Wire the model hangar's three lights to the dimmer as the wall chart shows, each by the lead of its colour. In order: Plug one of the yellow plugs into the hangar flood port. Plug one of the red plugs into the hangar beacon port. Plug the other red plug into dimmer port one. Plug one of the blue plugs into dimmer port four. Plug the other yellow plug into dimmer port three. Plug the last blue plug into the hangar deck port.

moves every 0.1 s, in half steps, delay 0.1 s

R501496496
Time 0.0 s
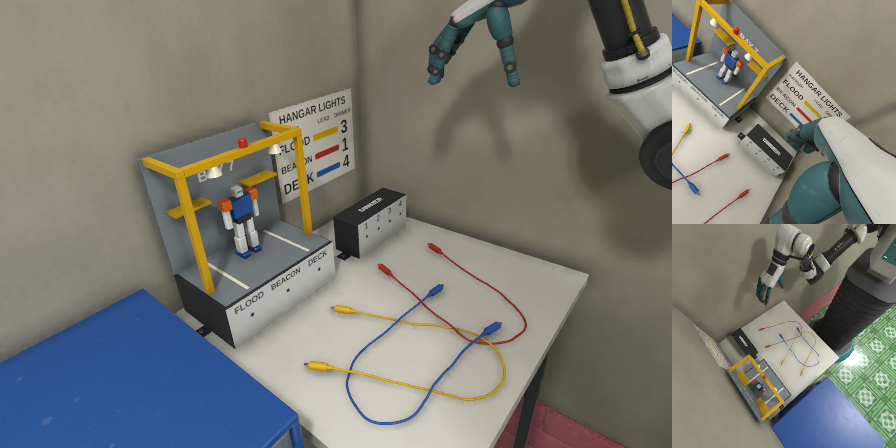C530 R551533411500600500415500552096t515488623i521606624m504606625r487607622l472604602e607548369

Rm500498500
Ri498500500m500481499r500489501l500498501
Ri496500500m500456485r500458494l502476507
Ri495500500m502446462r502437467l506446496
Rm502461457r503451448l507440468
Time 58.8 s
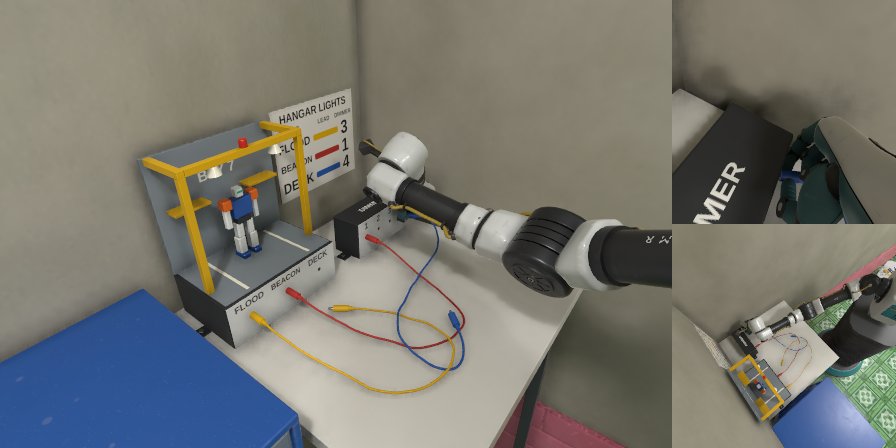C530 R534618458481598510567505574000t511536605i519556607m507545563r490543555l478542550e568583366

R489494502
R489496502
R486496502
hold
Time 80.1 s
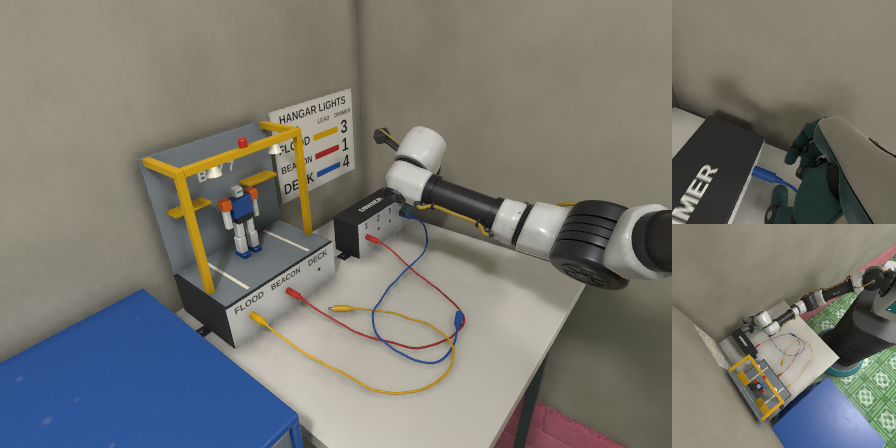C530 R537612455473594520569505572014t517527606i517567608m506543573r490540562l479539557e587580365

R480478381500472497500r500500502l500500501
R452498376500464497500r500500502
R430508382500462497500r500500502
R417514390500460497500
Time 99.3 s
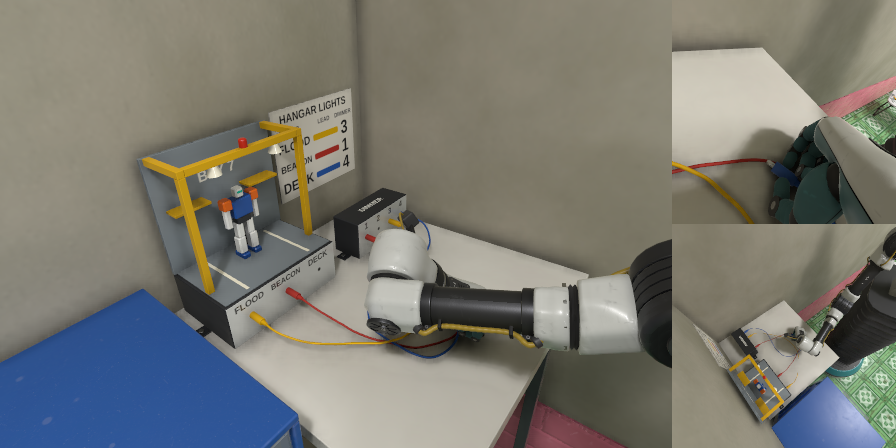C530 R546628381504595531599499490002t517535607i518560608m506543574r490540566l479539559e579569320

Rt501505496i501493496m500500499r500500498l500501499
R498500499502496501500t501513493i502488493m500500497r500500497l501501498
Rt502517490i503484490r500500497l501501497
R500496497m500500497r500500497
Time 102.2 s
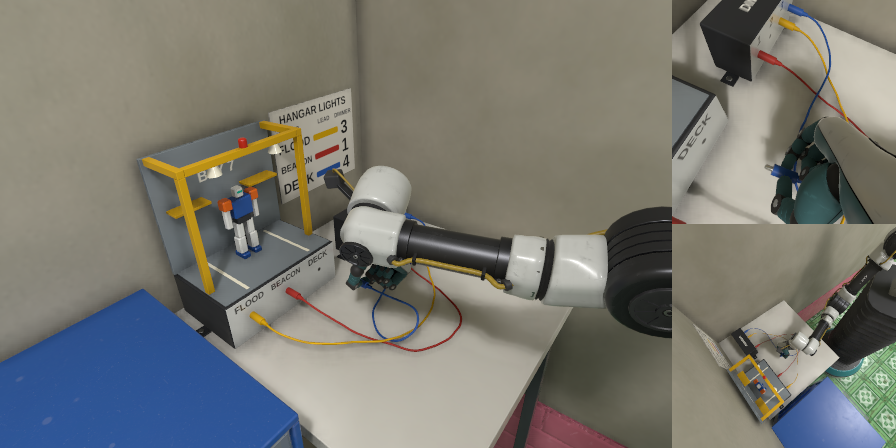C530 R503616393453588494561537570000t516537605i519557607m506545563r490543556l478542550e574564328

hold
R502498497500500500500
Rt503512494i503489494m500501499
Rt502507496i501493496r500500499
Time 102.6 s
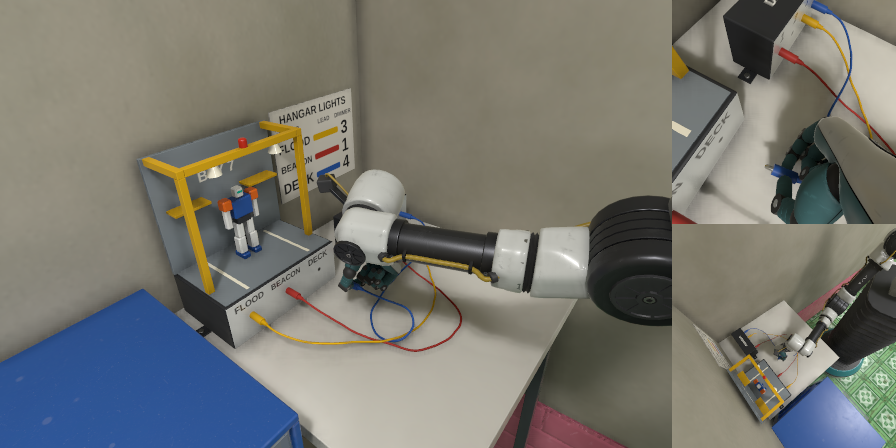C530 R500618395453588491557539572000t516537605i518557607m506545563r490543556l478542550e572562330

R501496498t502506497i499494497
hold
R500494497e502510504
Re505522506
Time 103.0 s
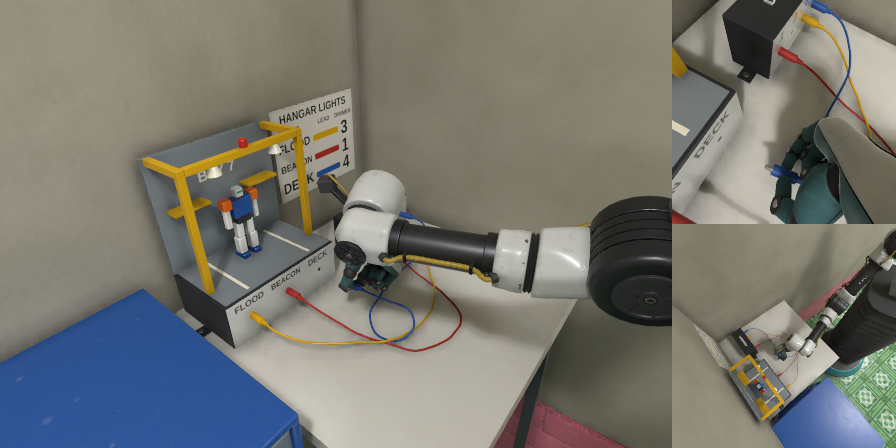C530 R500618395453588490557539572001t517536605i519558608m506546562r490543555l478542550e572562330

Re507534508
Re507538510
Re506540512
Re505542514
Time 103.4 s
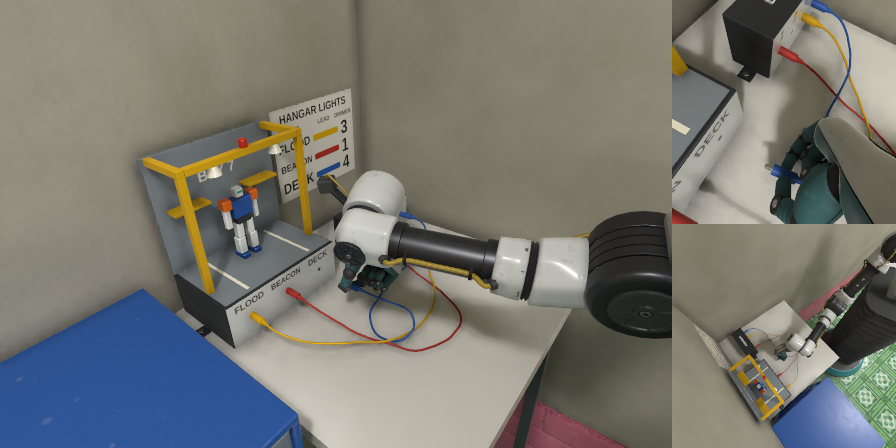C530 R500618395453588490557539572001t517536605i518558608m506546562r490543555l478542550e573568330

Re505544514
Re504544515
Re502542514
Re502536514
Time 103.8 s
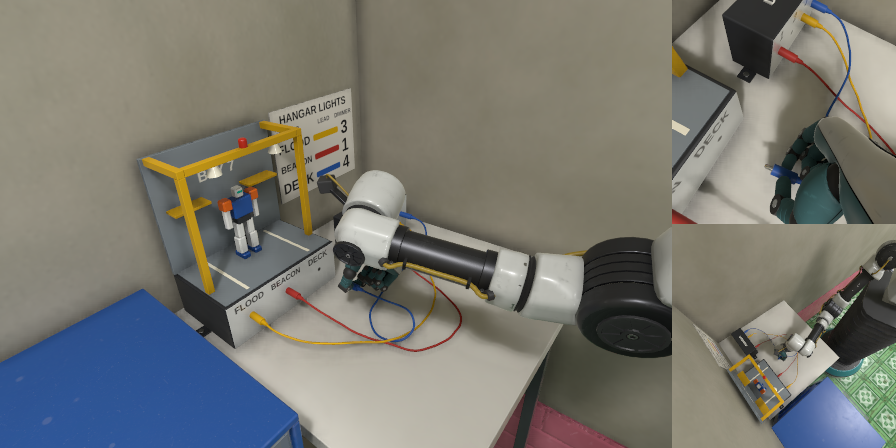C530 R500618395453588491557539572001t517536605i518558608m506546562r490543555l478542550e573576332

R500494500e502532514
R500496500e501526513
R501498498e500520510
Re502510507
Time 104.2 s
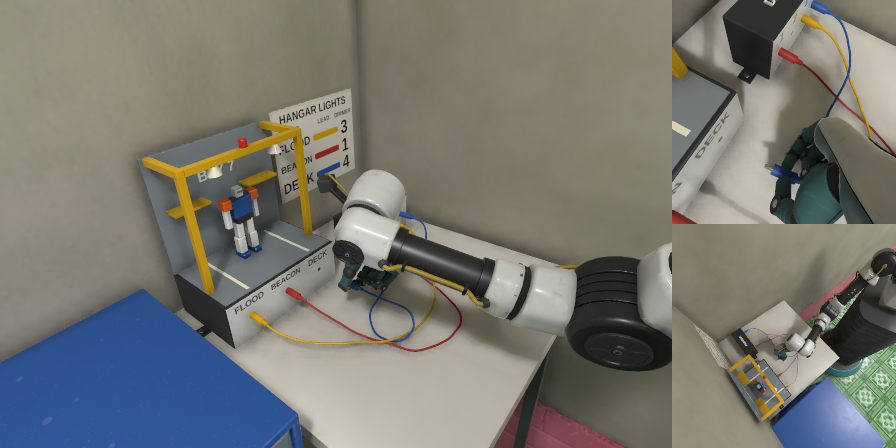C530 R500618395453588491557539572001t517536605i518558608m506546562r490543555l478542550e573583334

hold
hold
hold
hold
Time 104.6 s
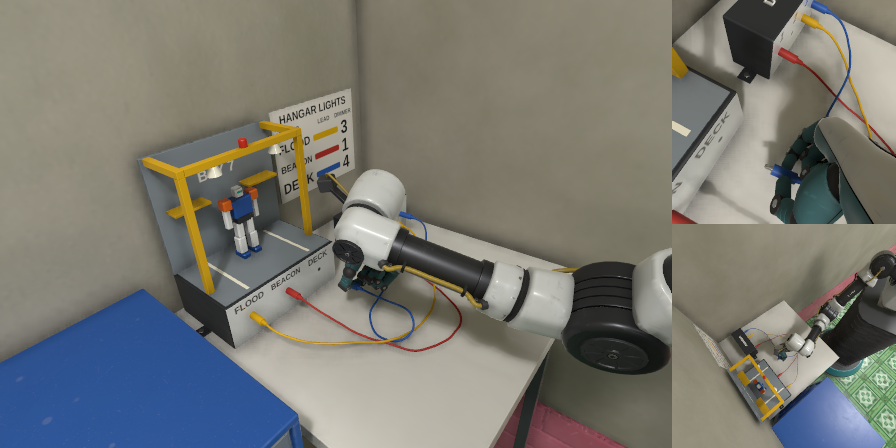C530 R500618395453588490557539572001t517536605i518558608m506546562r490543555l478542550e573585335

R498498499
R483498513498506499500
R468496526498512499500
R460496535498514499500
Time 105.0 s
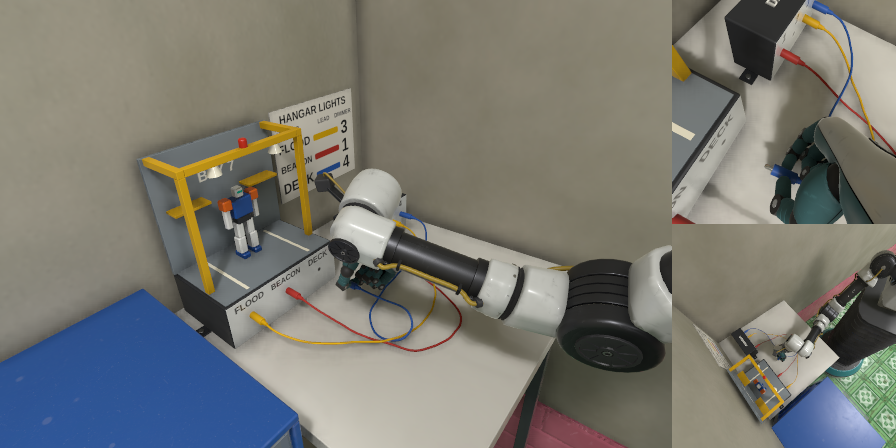C530 R498618397453588491559539571001t517536605i518558608m506546562r490543555l478542550e571584335

R462496532498512499500t501508496i501493496m500500501
R471494526t501509495i502492495
R480494517t501511494i502490494
R486496512
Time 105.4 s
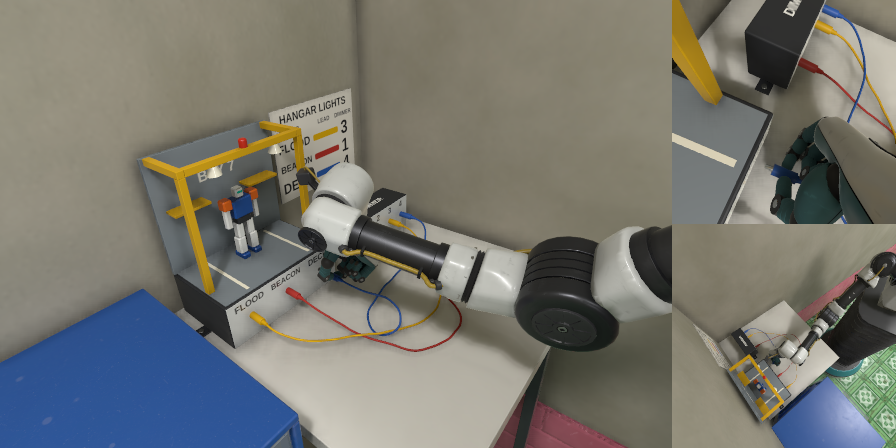C530 R491618403453588493563540566000t517536605i519557607m506546563r490543555l478542550e560577337

R490496507501502498500t502511495
R491496506i502490495
R493496502
R496496502t502512494i502489494
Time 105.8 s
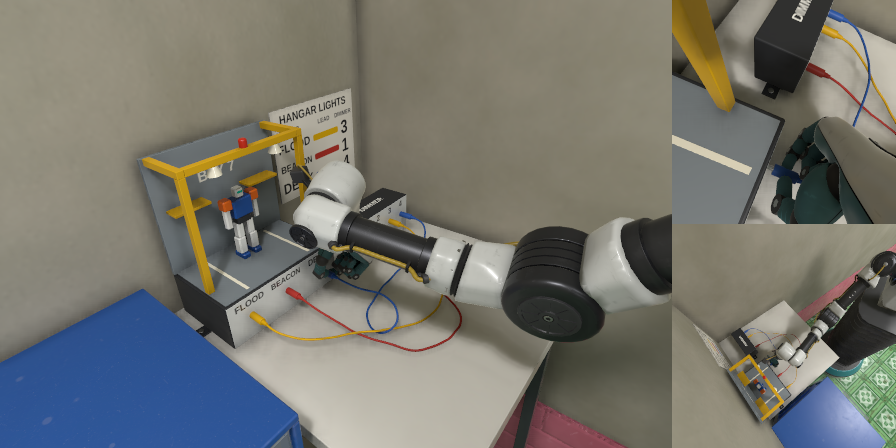C530 R489618405454588493564539566000t516537605i518557607m506546563r490543555l478542550e556574337

Rt503513493i503487493
Rt503515492i503485492
Rt504516490i504484490
hold
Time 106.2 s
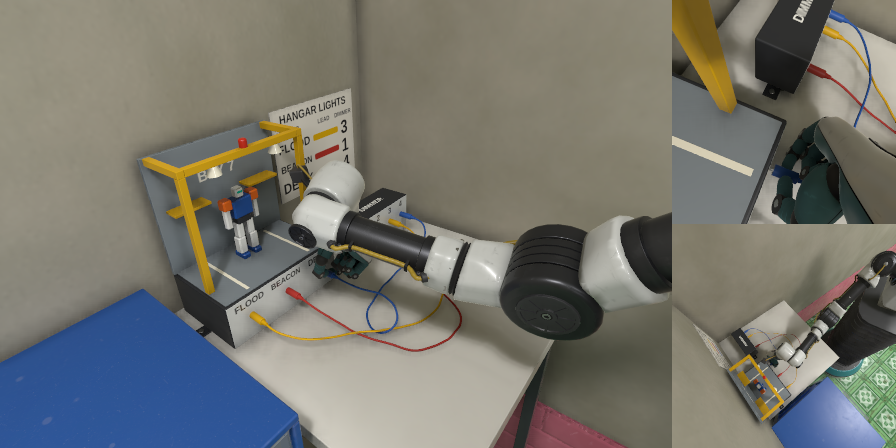C530 R489618405454588494564539566000t516537605i518557608m506546563r490543555l478542550e556573338

R496496499
R493494502498500499500
R492492504
R492492504497500498500
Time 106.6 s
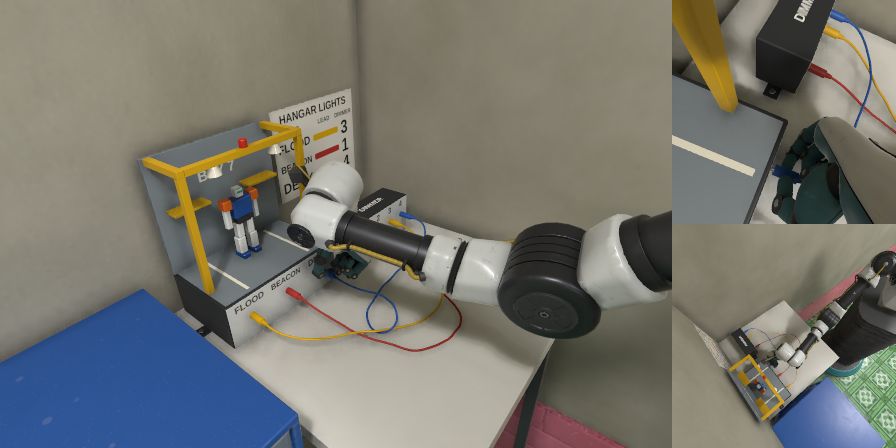C530 R489618405454589493565539566000t516537605i518557607m506546563r490543555l478542550e555573338

R492494504
R490492503
R489494505500500500500
hold
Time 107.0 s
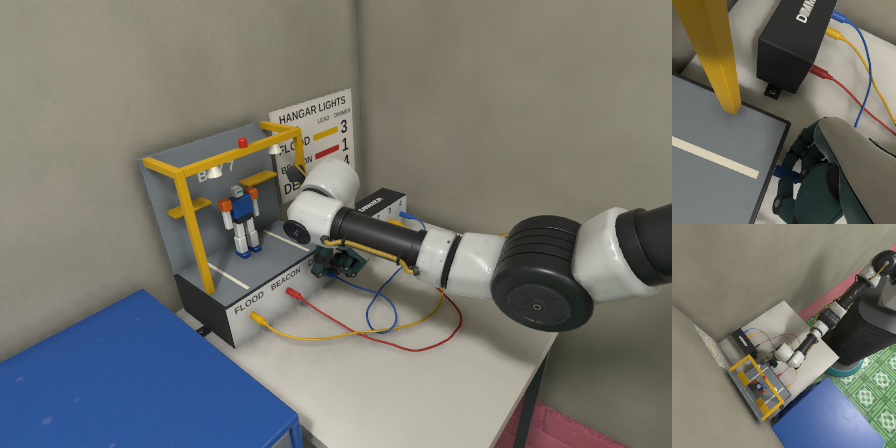C530 R488618406455589492566539565000t515537605i518557607m506546563r490543555l478542550e553571338

R489494505
R489494505502500501500
R488492506
hold
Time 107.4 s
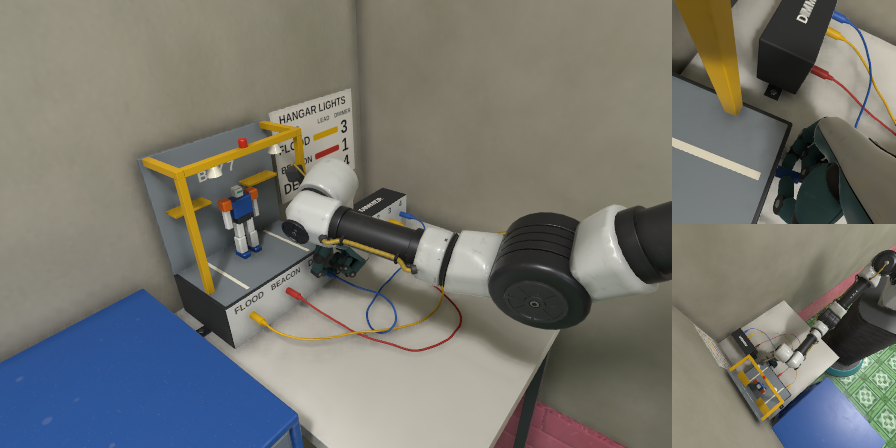C530 R488618406456589492566539564000t515537605i518557607m506546563r490543555l478542550e552570338

hold
hold
R501496498
R502494497
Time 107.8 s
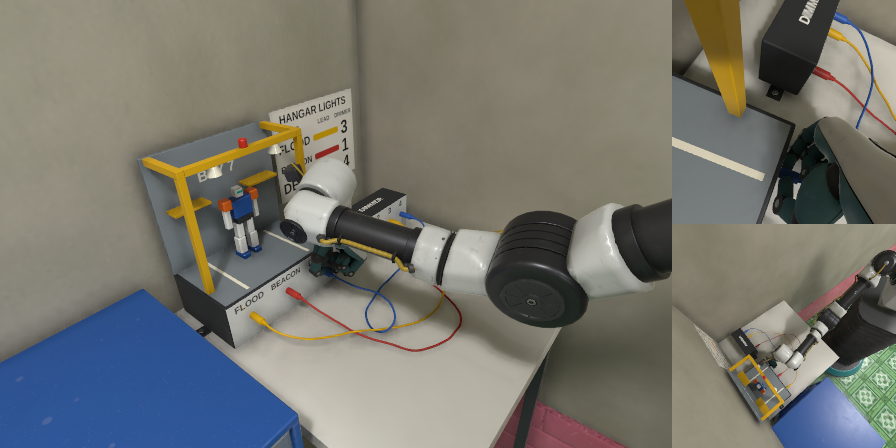C530 R488618407456589492566539564000t515537605i518557607m506546563r490543555l478542550e552569338

R505496496
R506496495
hold
R506496495t504515491i503486492
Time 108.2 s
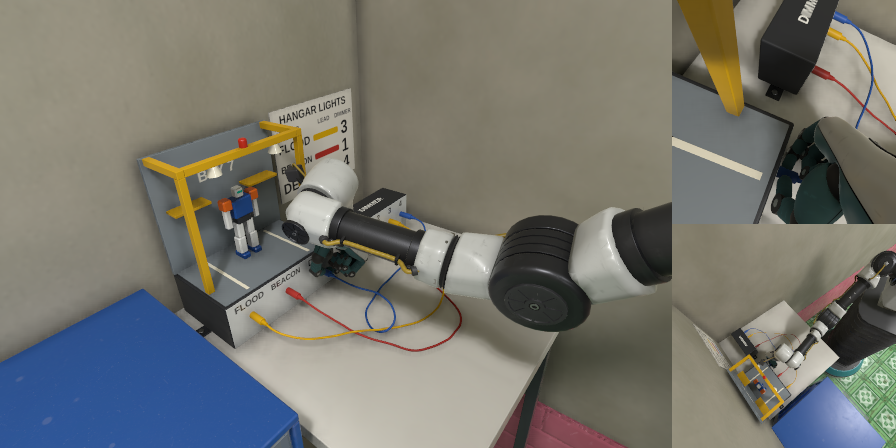C530 R488618406455589492566539565000t517537605i518557607m506546563r490543555l478542550e553571338

Rt503516491
Rt503517490i503485491
hold
R502496497
hold
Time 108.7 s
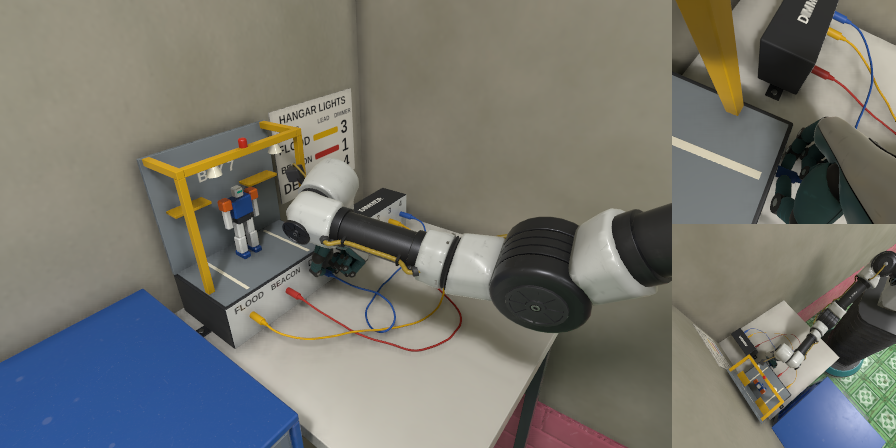C530 R488618406455589492565539565000t517537605i519557607m506546563r490543555l478542550e553571338

hold
hold
R505496496t502510494i501490495
R506496495500498500500t500502499i500498499
Rt500498500i500501500
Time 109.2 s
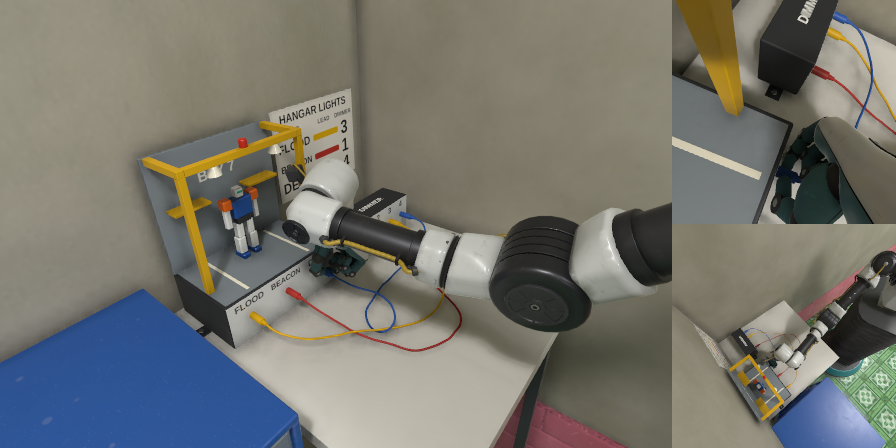C530 R488618406455589492566539565000t517537605i519557608m506546563r490543555l478542550e553571338

R505496496500498500500t500497500i500504500
R505496496500498500500t500494500i500508499m500499502r500499501l500499501
R505494496t500492501i499509499m500499505r500497503l501497503
R509480492503500502500t500494501i499505500m500500506r500499505l500499504
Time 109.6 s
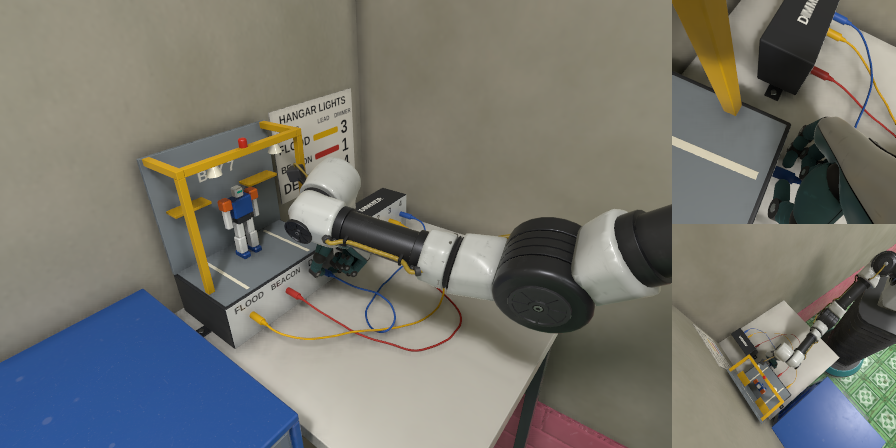C530 R489618406455589491564539566009t517531606i518564607m506545564r490542556l478541551e554572338

R515462483505502504500t500498500m500500506r500499504l500499503
R530442470509498504500m500499505r500500506l501499506
R544430458512490501500m500499504
R560426445514476495500m500499503r500500504
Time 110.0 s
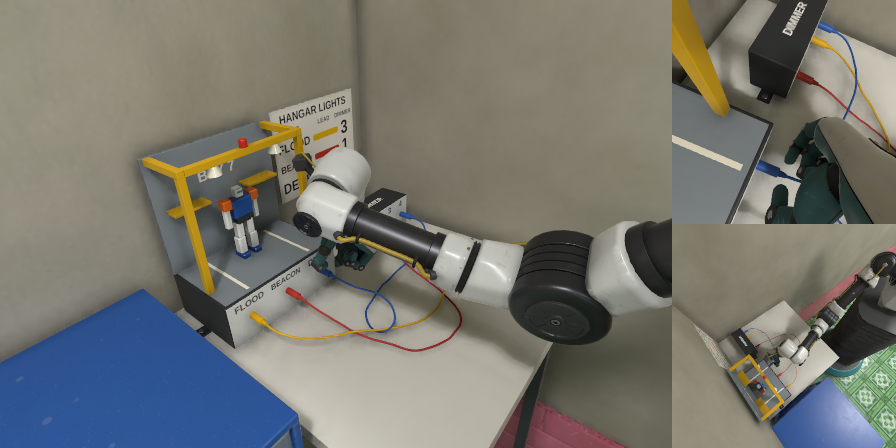C530 R491612404454588494564538567014t517527606i518567608m506544571r490541562l478539556e559576338

R569426436515464489500
R569434436517460487500l500500501
R561444441515462489500
R547458455511470491500
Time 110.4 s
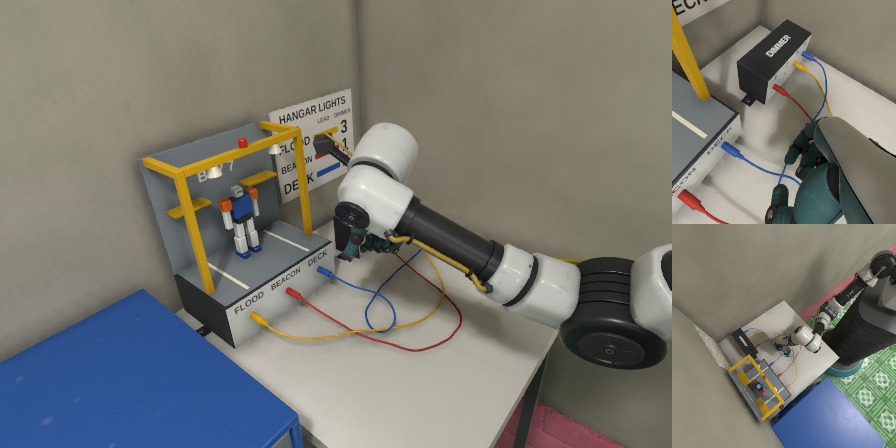C530 R505598392460591495548526584013t517527606i518567608m506543574r490541566l479539559e573584336

R534470468508476493500
R519482481
hold
hold
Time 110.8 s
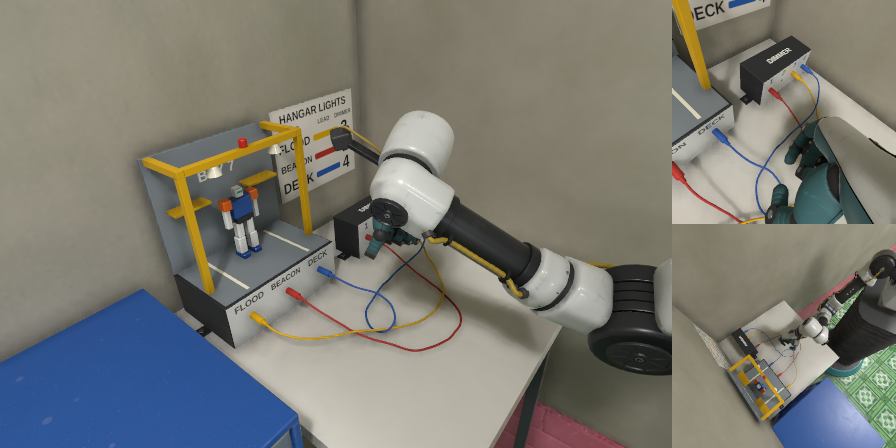C530 R511593387463593495538520590013t517527606i518567608m506543574r490541566l479539560e580587336

hold
hold
hold
hold
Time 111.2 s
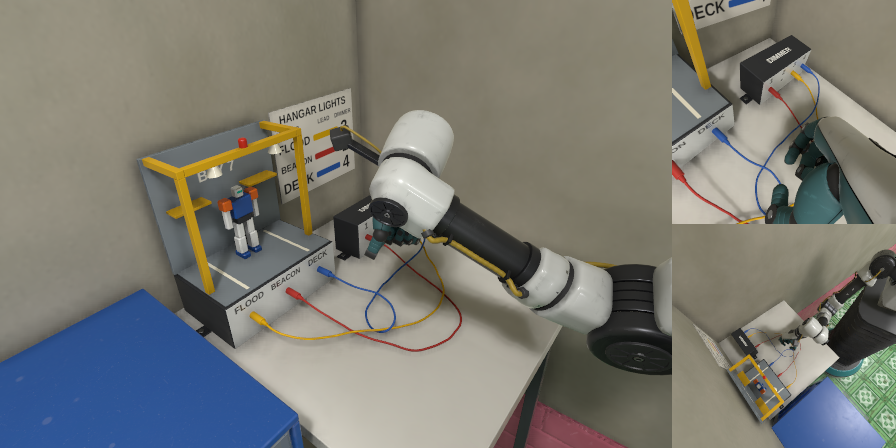C530 R512593386464593494538520590013t517527606i518567608m506543574r490541566l479539560e580587336

hold
hold
hold
hold
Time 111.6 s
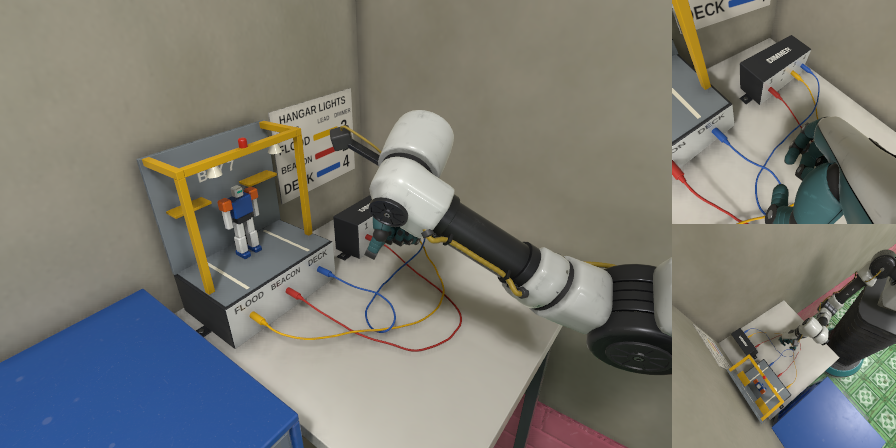C530 R512593387464593494538520590013t517527606i518567608m506543574r490541566l479539560e580587336

done
